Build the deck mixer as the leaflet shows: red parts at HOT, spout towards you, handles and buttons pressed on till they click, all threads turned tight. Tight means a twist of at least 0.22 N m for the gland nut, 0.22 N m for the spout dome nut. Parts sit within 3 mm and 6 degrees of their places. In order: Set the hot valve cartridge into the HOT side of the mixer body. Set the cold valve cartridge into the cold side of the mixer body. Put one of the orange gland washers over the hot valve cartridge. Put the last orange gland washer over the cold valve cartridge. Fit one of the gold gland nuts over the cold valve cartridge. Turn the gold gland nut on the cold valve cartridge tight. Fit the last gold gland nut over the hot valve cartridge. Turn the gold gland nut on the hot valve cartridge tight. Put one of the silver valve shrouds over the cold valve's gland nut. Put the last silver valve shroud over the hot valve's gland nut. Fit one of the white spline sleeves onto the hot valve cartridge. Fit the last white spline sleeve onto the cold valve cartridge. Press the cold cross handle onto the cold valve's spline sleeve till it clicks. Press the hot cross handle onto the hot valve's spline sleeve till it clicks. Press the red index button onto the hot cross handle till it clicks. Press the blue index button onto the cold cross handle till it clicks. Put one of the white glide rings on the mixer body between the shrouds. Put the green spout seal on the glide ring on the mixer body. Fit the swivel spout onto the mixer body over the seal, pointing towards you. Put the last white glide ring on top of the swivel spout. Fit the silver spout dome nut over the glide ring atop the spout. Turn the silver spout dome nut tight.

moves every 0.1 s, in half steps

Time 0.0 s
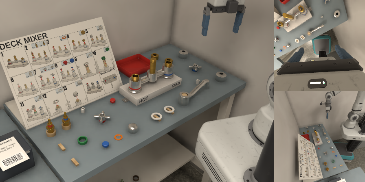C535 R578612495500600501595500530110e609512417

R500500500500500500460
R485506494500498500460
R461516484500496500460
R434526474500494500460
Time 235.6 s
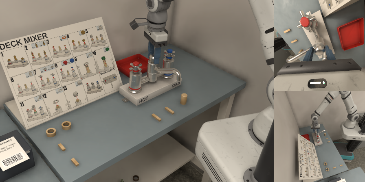C535 R525652515500600500453500588041e570534461

R498498500500392502500
R500500500500392502500
R500500500502392500500
R500500500502392500500
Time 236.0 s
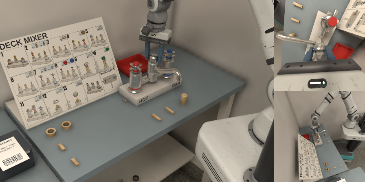C535 R525652515500600500404500529041e570533461

R500500500500400500500
R500500500500436500500
R500500500500474500500
hold
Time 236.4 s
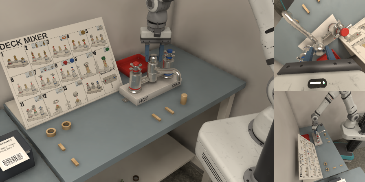C535 R525652515500600500400500490041e570533460

hold
R500500500500502500488
hold
hold
hold
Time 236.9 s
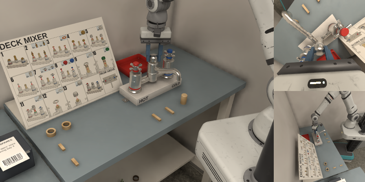C535 R524652515500600500400500491033e570533460

R500500500500506500500
R500500500500542500493
R500500500500582500504
R500500500500604500500
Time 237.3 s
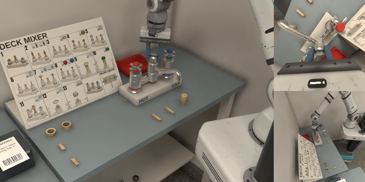C535 R524652515500600500402500520033e570533460

R500500500500608500500
R500500500500608500500
R500500500500608500500
R500500500500608500500
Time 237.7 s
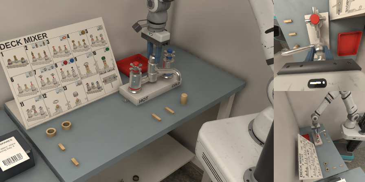C535 R524652515500600500445500583033e570533461

R500500500500610498500
R500500500500610498500
R500500500500608500500
R500500498500608500500
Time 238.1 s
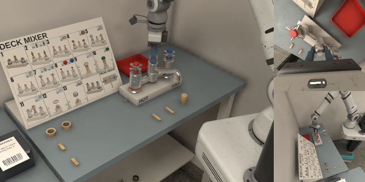C535 R524652515500600500510500599033e570533460

R500500498500608500500
R500500498498608500500
R500500498498608500500
R500500498500608500500
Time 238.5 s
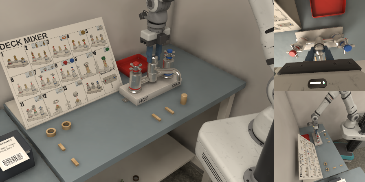C535 R524652515500600500583500556033e570533461

R500500498500608500500
R500500498498608500500
R500500498498608500500
R500500498500608498500
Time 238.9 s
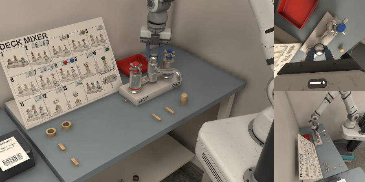C535 R524652515500600500598500481033e570533461

R500500498500608498500
R500500498498608500500
R500500498498610500500
R500500498498610500500
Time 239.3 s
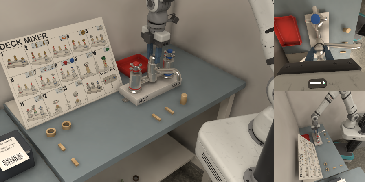C535 R524652515500600500564500423033e570533461

R500500500499608498500
R500500500499608498500
R500500500500608500500
R500500500500608500500
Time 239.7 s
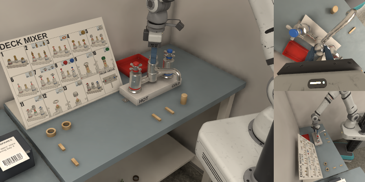C535 R524652515500600500491500400033e570533461

R500500500500602500500
R500500500500566500500
hold
hold
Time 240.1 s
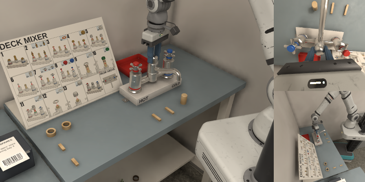C535 R524652515500600500438500421033e570533461

hold
R500500500500500500510
R500500500500500500508
hold
hold
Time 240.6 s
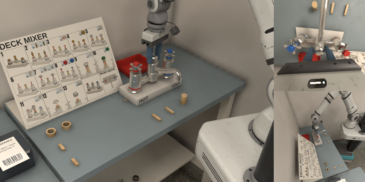C535 R524652515500600500438500421041e570534461

hold
hold
R500498498500476500500
R500498498500436500500
R500498500500404500500
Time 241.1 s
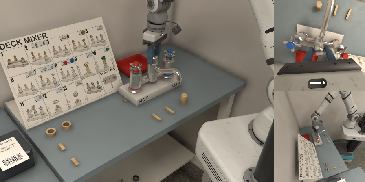C535 R525652515500600500455500410041e570533460

R500500500500394500500
R500500500500392500500
R500500500500392500500
R500500500500392500500
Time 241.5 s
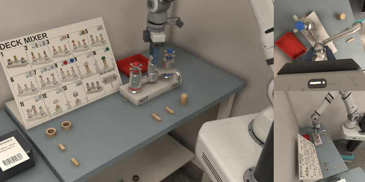C535 R524652515500600500531500405041e570533460

R500500500498392500500
R500500500498392501500
R500498500500392502500
R502500499500392500500
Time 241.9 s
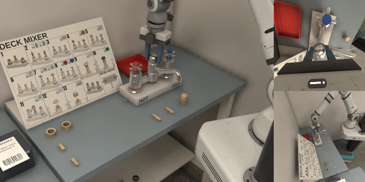C535 R524652515500600500589500454041e570534461

R502500499500392500500
R500500500500392500500
R500498500500392502500
R500498500500392502500
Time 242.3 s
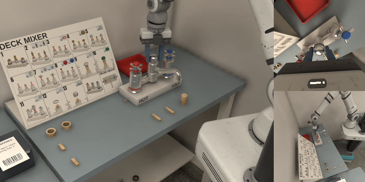C535 R525652515500600500595500530041e570534461

R500500500500392500500
R500500500500392500500
R500500500500392500500
R500500500500392500500
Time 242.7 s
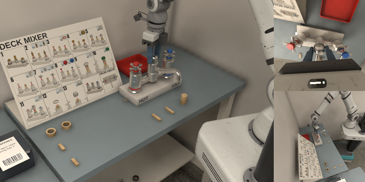C535 R524652515500600500555500583041e570534461

R500500500500392500500
R500498498500392502500
R500498498500392502500
R500500500500392500500
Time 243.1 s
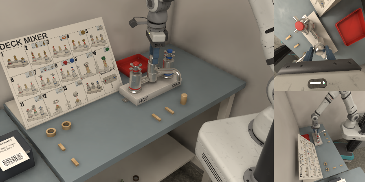C535 R525652515500600500471500596041e570533461

R500500500500392500500
R500500500500392502500
R502498500500392502500
R500500500502392500500
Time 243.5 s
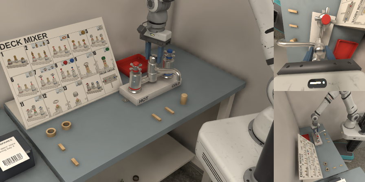C535 R525652515500600500412500547041e570534461

R500500500502392500500
R500500500500414500500
R500498500500456500500
hold
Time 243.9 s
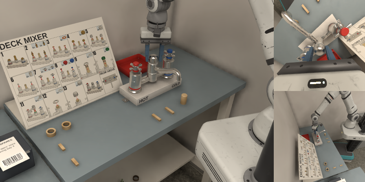C535 R525652515500600500400500491041e570534460

hold
hold
R500500500500500500488
hold
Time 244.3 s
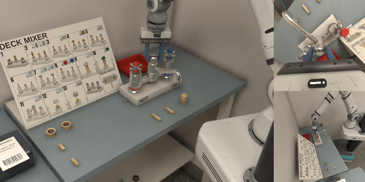C535 R525652515500600500400500490037e570533460

hold
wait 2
R500500500500502502493
R500500500500524500504
R500500500500564500500
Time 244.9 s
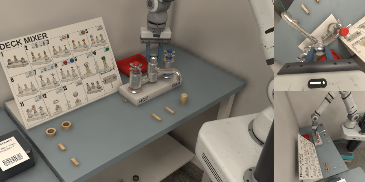C535 R524652515500600500400500493033e570533460

R500500500500596500500
R500500500500608500500
R500500500500608500500
R502500500500608500500
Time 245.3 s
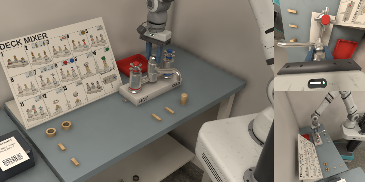C535 R524652515500600500423500564033e570533460

R502500500500608500500
R502500500500608500500
R502500500500608500500
R502500500499608498500
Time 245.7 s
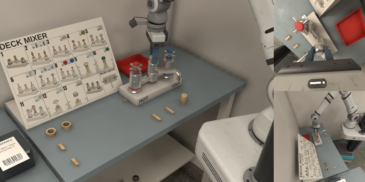C535 R524652515500600500490500600033e570533460

R502500499499608498500
R502500499500608500500
R502500499500608500500
R502500499498608500500
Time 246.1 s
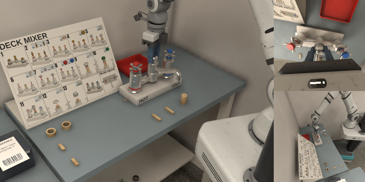C535 R524652515500600500555500583033e570533461

R502500499498608500500
R500500498499608498500
R500500498499608498500
R500500498500608500500
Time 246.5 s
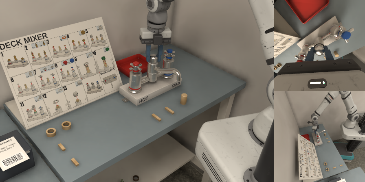C535 R524652516500600500598500520033e570534461

R500500498500608500500
R500500498500608498500
R500500498500610498500
R500500498498610500500
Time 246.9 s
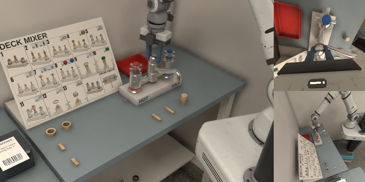C535 R525652516500600500578500437033e570534461

R500500498498608500500
R500500498500608500500
R500500498500608498500
R500500498499608498500
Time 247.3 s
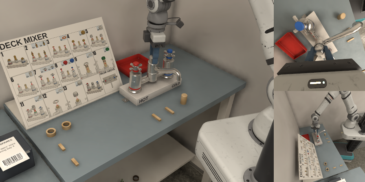C535 R525652515500600500520501402033e570533460

R500500500498608500500
R500500500500608500500
R500500500500584500500
R500500500500544500500
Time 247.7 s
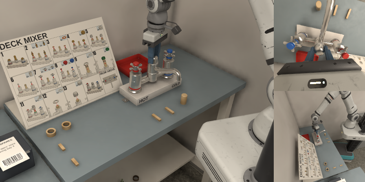C535 R525652515500600500447500415033e570534461

hold
hold
hold
R500500500500500500510
R500500500500500500508
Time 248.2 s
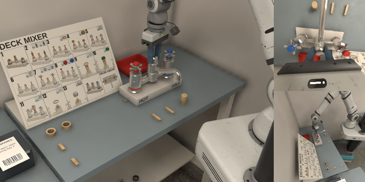C535 R525652515500600500438500422033e570534461

hold
hold
hold
hold
R500498500500476500500
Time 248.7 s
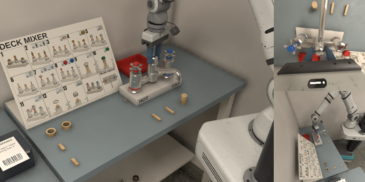C535 R525652515500600500438500422041e570534461

R500498500500436500500
R500498500500404500500
R500500500500394500500
R500500498500392500500
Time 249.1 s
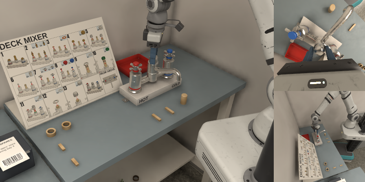C535 R525652515500600500483500402041e570534461

R500500498500392502500
R500500500500392502500
R500500500500392500500
R500500500500392500500
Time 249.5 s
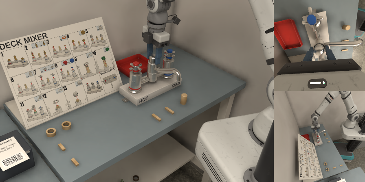C535 R525652515500600500565500424041e570534461

R500498500500392500500
R500498500500392500500
R500500500500392500500
R500500500500392500500
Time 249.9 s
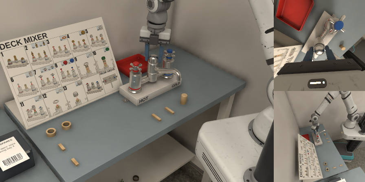C535 R524652515500600500600500491041e570534461

R500500500500392500500
R500498500500392500500
R500500500500392500500
R500500500500392500500
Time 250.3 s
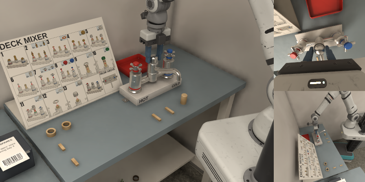C535 R524652515500600500577500564041e570534461

R500500498500392500500
R500498498500392500500
R500498500500392500500
R500500500500392500500
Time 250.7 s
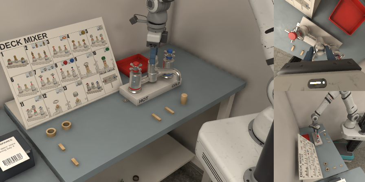C535 R524652515500600500519500598041e570533460

R500500500498392500500
R500500500498392500500
R502500500500392502500
R502500500500392502500
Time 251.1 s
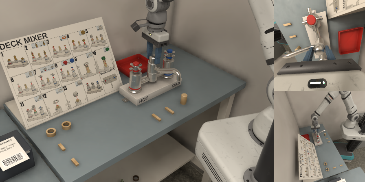C535 R524652515500600500437500577041e570534461

R500498500500392502500
R500498500500392500500
R500500498502392500500
R500500498500414500500
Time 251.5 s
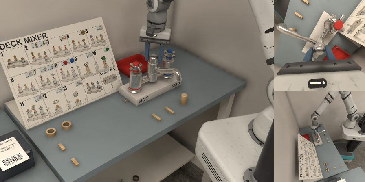C535 R525652515500600500402500520041e570534461

R500500500500456500500
hold
hold
hold
R500498500500500500488
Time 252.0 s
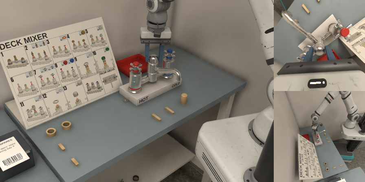C535 R525652515500600500400500491041e570534461

hold
hold
hold
R500500498500500500493
hold
